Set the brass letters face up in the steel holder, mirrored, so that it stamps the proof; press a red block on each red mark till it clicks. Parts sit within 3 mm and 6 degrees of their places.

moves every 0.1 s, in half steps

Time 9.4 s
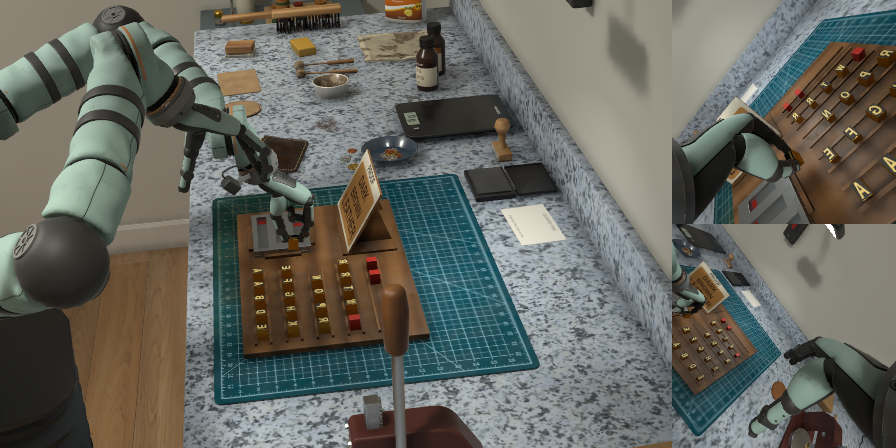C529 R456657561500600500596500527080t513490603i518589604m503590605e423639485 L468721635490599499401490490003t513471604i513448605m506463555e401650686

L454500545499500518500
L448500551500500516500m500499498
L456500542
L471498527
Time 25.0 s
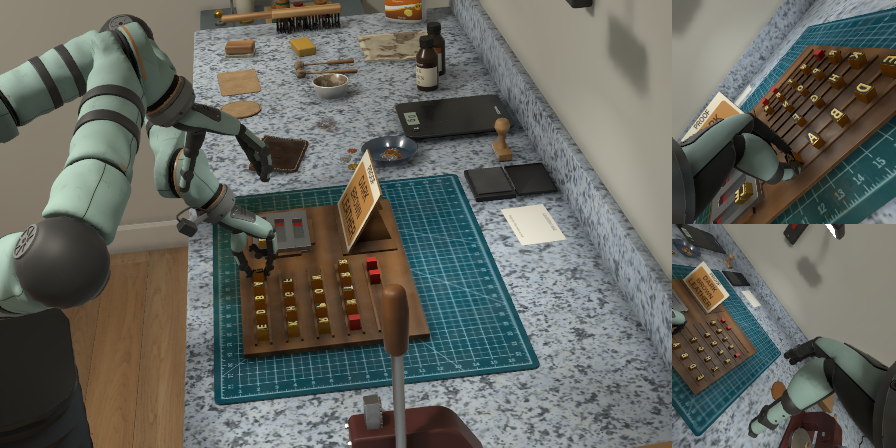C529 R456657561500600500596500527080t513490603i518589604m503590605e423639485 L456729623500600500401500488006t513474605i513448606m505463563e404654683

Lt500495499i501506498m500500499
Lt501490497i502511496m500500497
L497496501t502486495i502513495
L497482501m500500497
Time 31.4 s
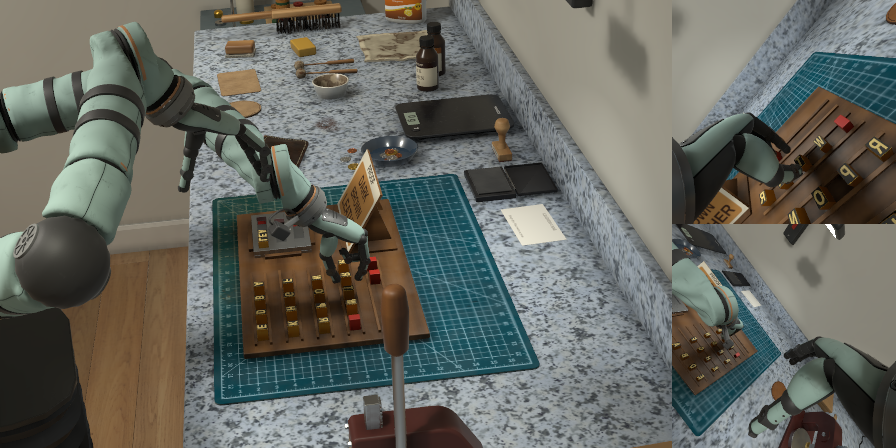C529 R456657561500600500596500527080t513490603i518589604m503590605e423639485 L491724607500600500400500490010t512477604i512445605m506464562e416662657

L497500501t500502500i500498500
L499512502
L498524503
L496522502
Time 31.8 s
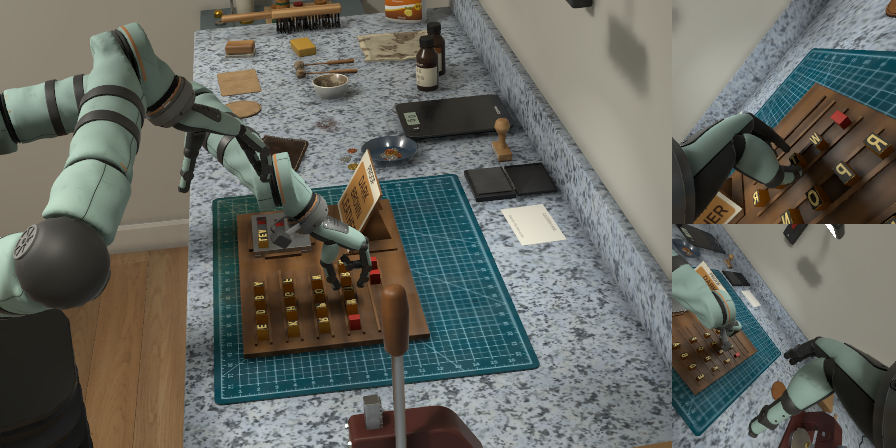C529 R456657561500600500596500527080t513490603i518589604m503590605e423639485 L491728607500600500400500490013t512479604i513443605m506464562e416664657

L497512501
L497504501
hold
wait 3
L496496502
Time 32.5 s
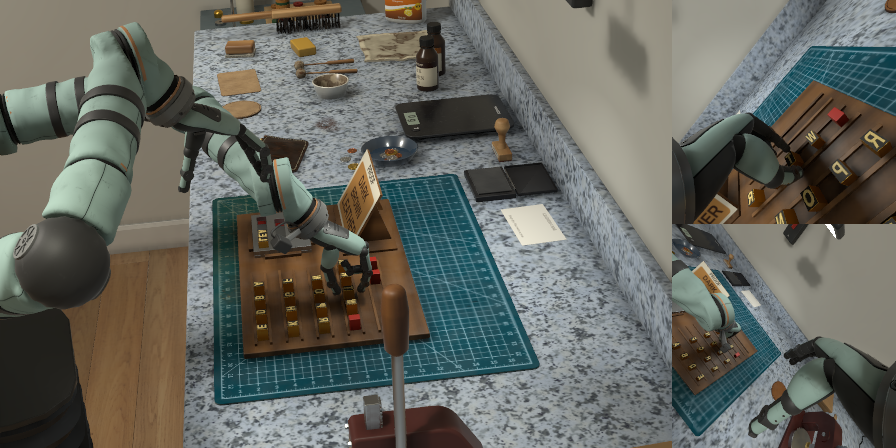C529 R456657561500600500596500527080t513490603i518589604m503590605e423639485 L491729607500600500400500490013t512479604i513443605m506464562e416665656

L495496504
hold
hold
hold
Lt500494500i500506500
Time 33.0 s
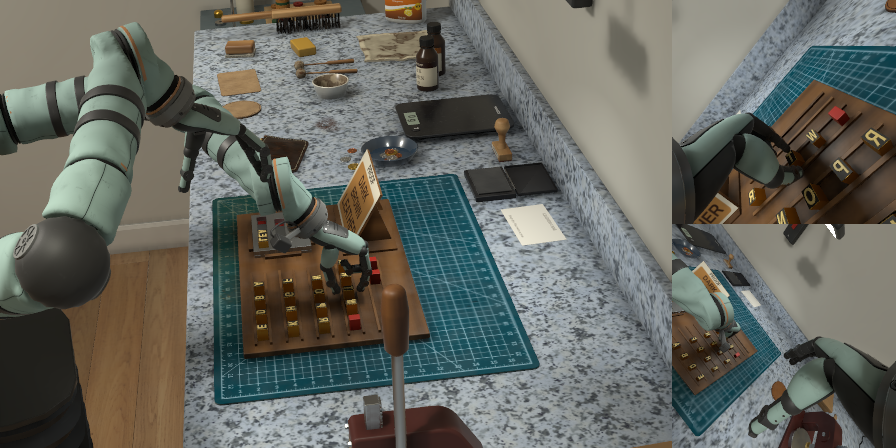C529 R456657561500600500596500527080t513490603i518589604m503590605e423639485 L491729608500600500400500490013t512479604i513443605m506464562e416665657

hold
Li500506500
Lt501495500i501506500
Lt501498499i501503499
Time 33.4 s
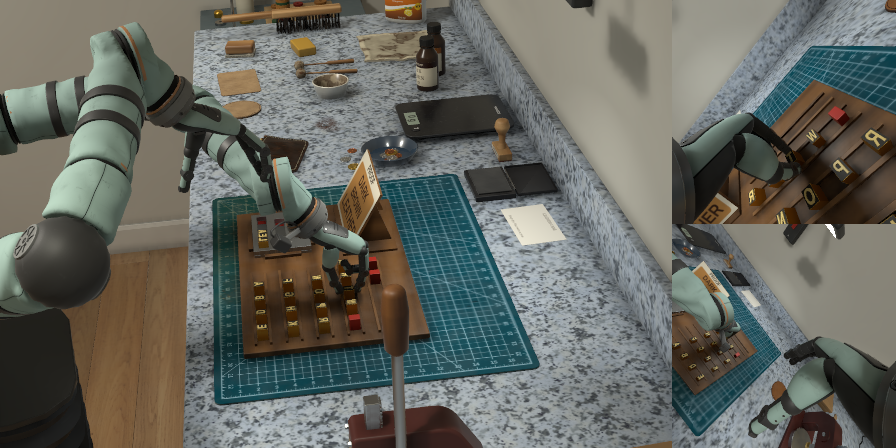C529 R456657561500600500596500527080t513490603i518589604m503590605e423639485 L491729608500600500400500490005t512474605i513448606m506464562e416665657

Lt501493498i501508497m500500499
Lt501488496i502512495m500500497
Lt501486495i502513495
L497488501m500500497
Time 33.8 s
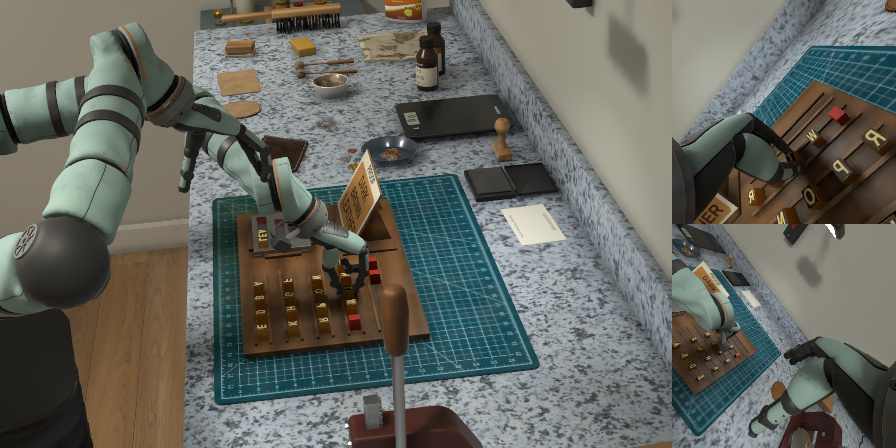C529 R456657561500600500596500527080t513490603i518589604m503590605e423639485 L491729608500600500400500490004t513473604i513450605m506463560e416665657

L497472501m500500497
L494462506t501487496
L489462512499502502500m500500497
L477470528499502506500
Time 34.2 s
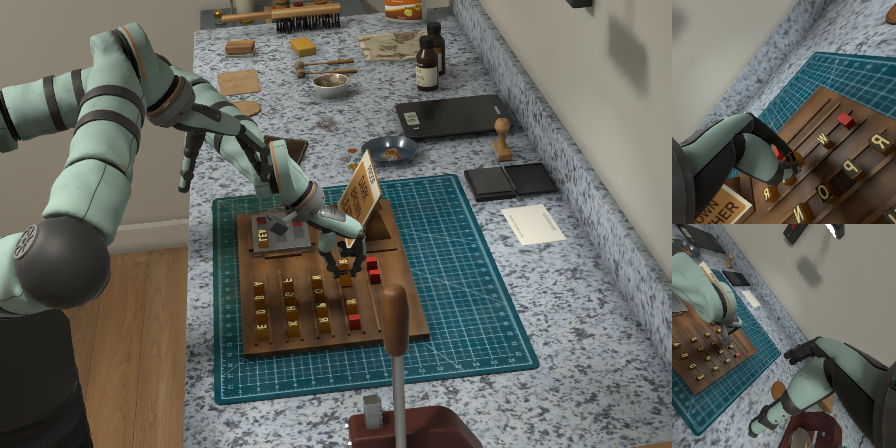C529 R456657561500600500596500527080t513490603i518589604m503590605e423639485 L490722609499600500400499491004t513473604i513450605m506463556e415661659

L461482552500500509500
L452490565498498508500m500500498e477476561
L450496568498500508500
L448496567500500509500
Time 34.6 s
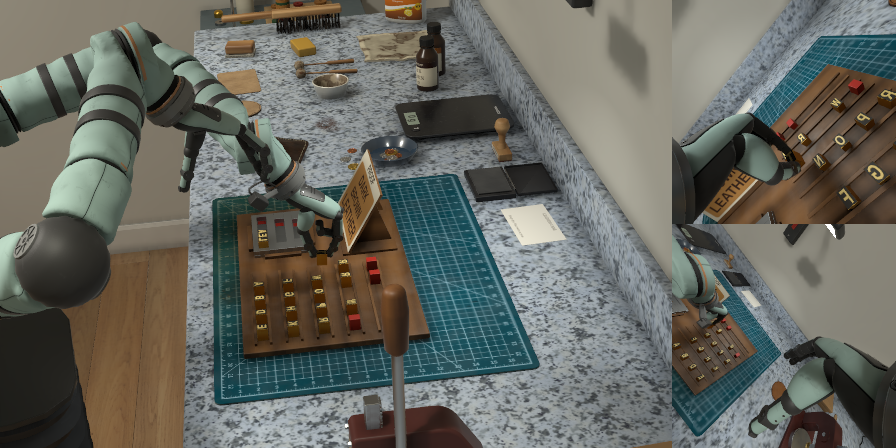C529 R456657561500600500596500527080t513490603i518589604m503590605e423639485 L480721623493600499401493491004t513473604i513450605m506463554e410656672

L448498567500500512500m500499498
L448498567499500511500
L450498568500500509500
L450498568500500509500
